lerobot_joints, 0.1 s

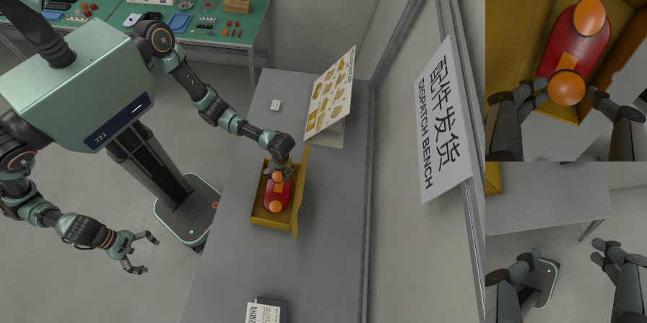R joints -28 29 138 25 -75 92, 369 -249 211, 47 17 -87, 34 -94 0, 72, tips 0 -45 145, 12 44 147, -12 44 147. L joints 19 9 82 9 -101 48, 516 299 128, 0 0 -100, -65 -76 0, 53, tips 0 37 145, 12 -34 146, -12 -33 146. Torso joints 871. Base. Camera 748 -77 1076, -37 31 -88, 76 65 -9
{"right_j1.pos": -28.5, "right_j2.pos": 28.9, "right_j3.pos": 138.2, "right_j4.pos": 24.9, "right_j5.pos": -74.8, "right_j6.pos": 92.1, "right_grip.pos": 57, "right_thumb_x.pos": 0.0, "right_thumb_y.pos": -45.3, "right_thumb_z.pos": 145.2, "right_index_x.pos": 11.5, "right_index_y.pos": 44.5, "right_index_z.pos": 146.7, "right_middle_x.pos": -11.5, "right_middle_y.pos": 44.1, "right_middle_z.pos": 146.8, "left_j1.pos": 18.8, "left_j2.pos": 9.1, "left_j3.pos": 82.4, "left_j4.pos": 8.8, "left_j5.pos": -101.4, "left_j6.pos": 48.0, "left_grip.pos": 42, "left_thumb_x.pos": 0.0, "left_thumb_y.pos": 36.7, "left_thumb_z.pos": 145.5, "left_index_x.pos": 11.5, "left_index_y.pos": -33.7, "left_index_z.pos": 146.2, "left_middle_x.pos": -11.5, "left_middle_y.pos": -33.4, "left_middle_z.pos": 146.3, "t1.pos": 871.5, "forward.pos": 0.0, "left.pos": 0.0, "turn_left.pos": 0.0}

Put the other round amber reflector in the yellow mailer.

{"right_j1.pos": -28.5, "right_j2.pos": 28.8, "right_j3.pos": 138.3, "right_j4.pos": 24.9, "right_j5.pos": -74.8, "right_j6.pos": 92.1, "right_grip.pos": 58, "right_thumb_x.pos": 0.0, "right_thumb_y.pos": -45.0, "right_thumb_z.pos": 145.2, "right_index_x.pos": 11.5, "right_index_y.pos": 44.5, "right_index_z.pos": 147.0, "right_middle_x.pos": -11.5, "right_middle_y.pos": 44.0, "right_middle_z.pos": 146.9, "left_j1.pos": 22.9, "left_j2.pos": 3.9, "left_j3.pos": 71.5, "left_j4.pos": 3.5, "left_j5.pos": -94.5, "left_j6.pos": 46.1, "left_grip.pos": 30, "left_thumb_x.pos": 0.0, "left_thumb_y.pos": 27.2, "left_thumb_z.pos": 144.2, "left_index_x.pos": 11.5, "left_index_y.pos": -26.8, "left_index_z.pos": 145.3, "left_middle_x.pos": -11.5, "left_middle_y.pos": -27.1, "left_middle_z.pos": 145.6, "t1.pos": 871.5, "forward.pos": 0.1, "left.pos": 0.2, "turn_left.pos": 0.0}
